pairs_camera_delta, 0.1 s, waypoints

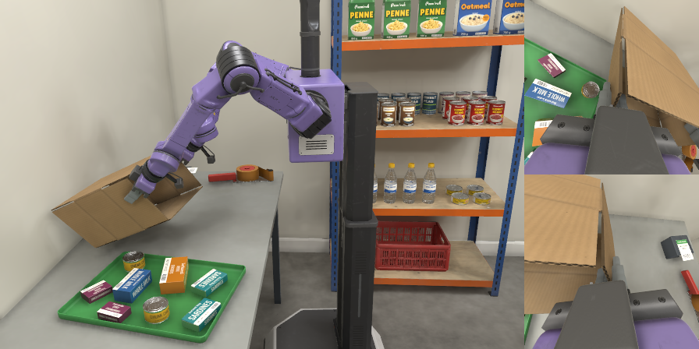R -325 -34 1615, -64 55 54, 6 -66 75, 7. L -395 67 1359, -63 56 54, 6 -66 75, 7. Base. Camera 777, -4 -94 -35

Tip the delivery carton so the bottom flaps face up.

R: position x=+8 y=-7 z=-7 rotation rx=+4.9 ry=+1.2 rz=-7.2 grip=-7 | L: position x=-6 y=-9 z=-4 rotation rx=+5.1 ry=+1.2 rz=-7.0 grip=-7 | base forward=+0 left=+0 turn_left=+0.0
